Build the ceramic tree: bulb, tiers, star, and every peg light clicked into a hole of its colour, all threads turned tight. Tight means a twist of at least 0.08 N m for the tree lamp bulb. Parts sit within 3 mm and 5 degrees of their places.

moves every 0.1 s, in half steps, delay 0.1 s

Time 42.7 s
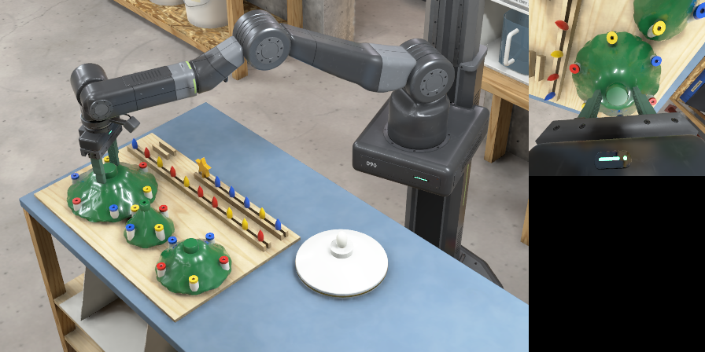C539 R400807640500600500469500405039e490734657

R502498501500500500461
R502494501
R502482501
R504462499
R519434499500498500500
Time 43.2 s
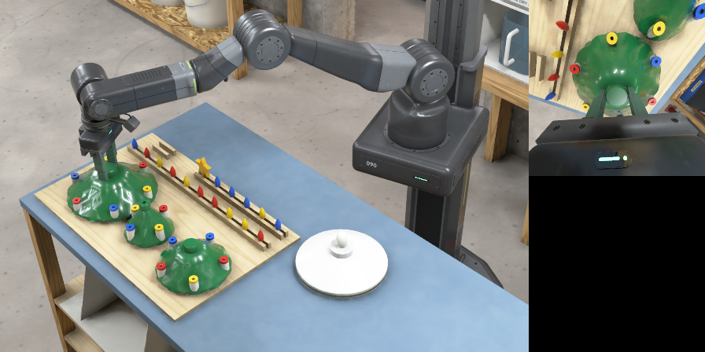C539 R399805640500600500469500405039e490733657

R534412497500494500500
R557412495499490502500
R575426492499488502500
R589438487500486500500
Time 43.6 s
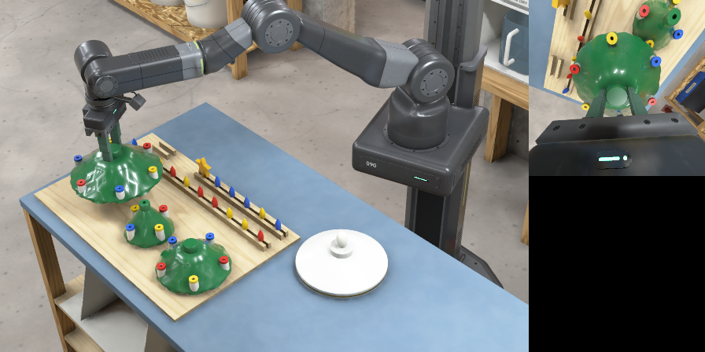C539 R408789639500600500474500403039e501716659

R595446481501484498500
R598454477500484500500
R598458475500484500500
R597462473500484500500
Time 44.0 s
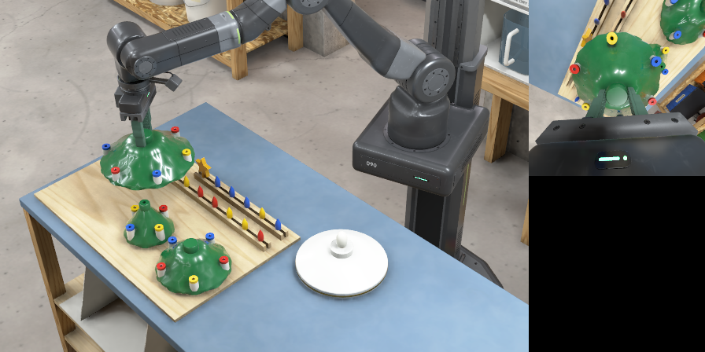C539 R432778633500600500487500401039e519698660

R596466466500484500500
R596468462500484500500
R597470458501484498500
R594474453501484498500
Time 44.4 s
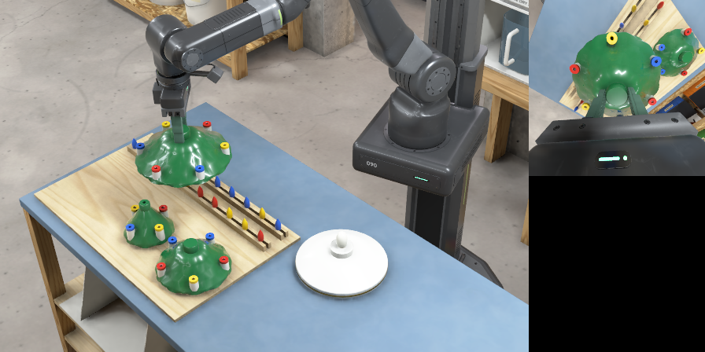C539 R450772626500600500498500400039e535688661

R592476451500484500500
R591478448500484500500
R590480446500484500500
R588482443500484500500
